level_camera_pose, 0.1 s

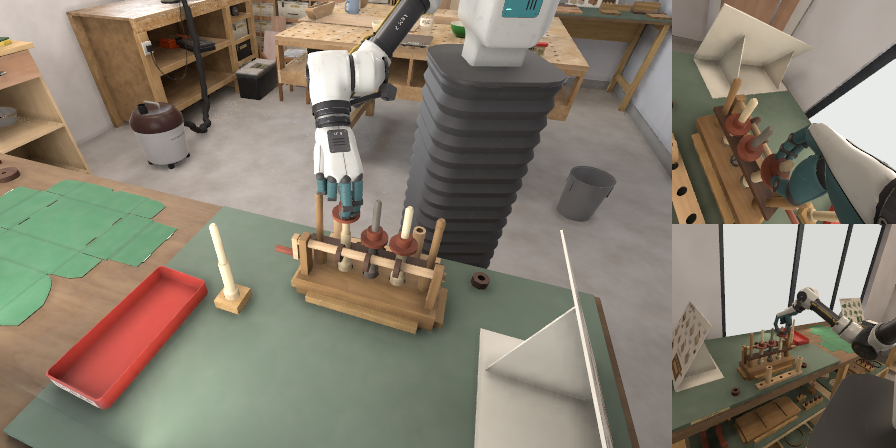R 21 389 514, 0 100 0, 18 0 -98, 20, tips 15 29 124, 23 64 125, 6 64 125, -10 41 57, -21 40 52. Base. Camera 607, 0 65 76, 100 -1 0
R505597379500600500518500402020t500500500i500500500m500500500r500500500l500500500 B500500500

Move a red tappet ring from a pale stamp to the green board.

R506587379500600500518500402006t501511497i499495499m500494498r499500500
